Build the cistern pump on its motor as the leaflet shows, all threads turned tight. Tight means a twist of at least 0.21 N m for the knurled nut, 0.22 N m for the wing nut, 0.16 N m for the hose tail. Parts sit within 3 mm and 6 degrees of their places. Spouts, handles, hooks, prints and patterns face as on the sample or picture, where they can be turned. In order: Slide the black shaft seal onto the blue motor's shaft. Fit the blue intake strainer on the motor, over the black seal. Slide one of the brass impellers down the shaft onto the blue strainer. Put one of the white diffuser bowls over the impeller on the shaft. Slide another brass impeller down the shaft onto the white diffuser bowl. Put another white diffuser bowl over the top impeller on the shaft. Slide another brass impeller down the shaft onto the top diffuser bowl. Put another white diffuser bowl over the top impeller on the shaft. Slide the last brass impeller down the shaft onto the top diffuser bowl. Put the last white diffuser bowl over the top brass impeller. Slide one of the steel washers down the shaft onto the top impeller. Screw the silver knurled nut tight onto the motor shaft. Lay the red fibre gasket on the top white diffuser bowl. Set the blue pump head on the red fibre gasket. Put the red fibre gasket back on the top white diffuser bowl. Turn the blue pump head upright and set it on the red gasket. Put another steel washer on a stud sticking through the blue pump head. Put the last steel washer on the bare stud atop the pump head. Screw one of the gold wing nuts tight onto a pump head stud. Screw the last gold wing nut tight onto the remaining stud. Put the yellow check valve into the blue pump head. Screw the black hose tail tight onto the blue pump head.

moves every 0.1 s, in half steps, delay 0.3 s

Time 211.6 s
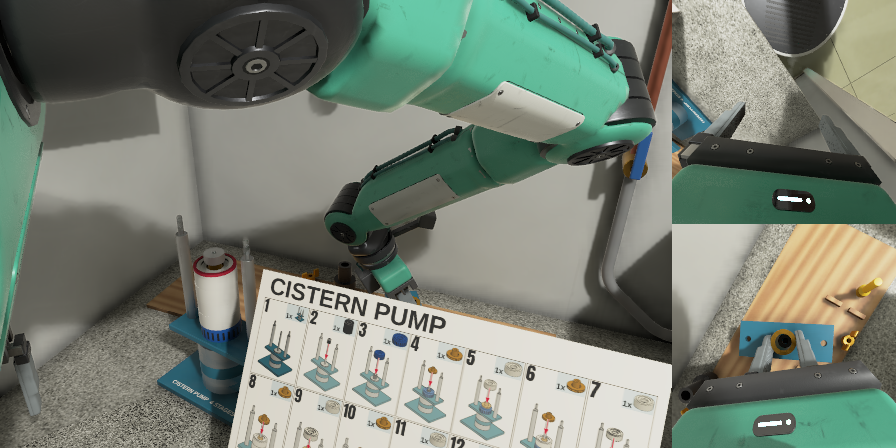C528 R530639443544589515531501405032e559535381 L405617359500600500407500462110e351597291

R497470497
R495448498
R490432495500498500500
R475424489500492500500
R460426482500484500500
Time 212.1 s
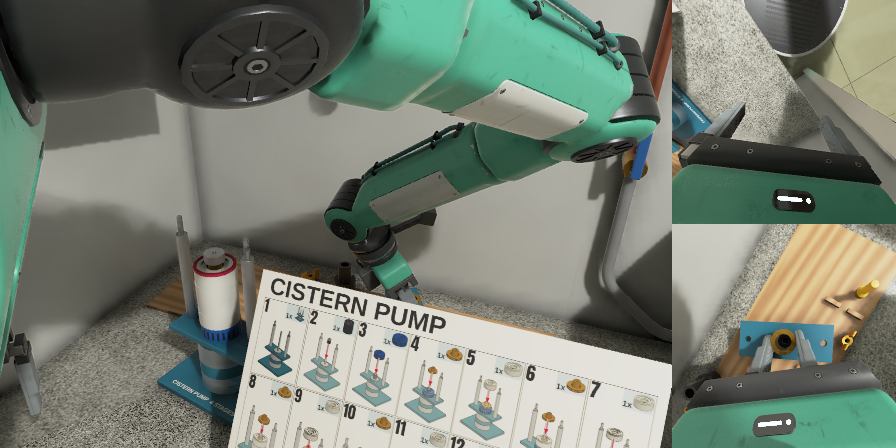C528 R530636443544588516531501405032e560534380 L405617360500600500407500462110e351597291

R441426476500478500500
R429424471500476500500
R424424469500474500500
R426424468500472500500
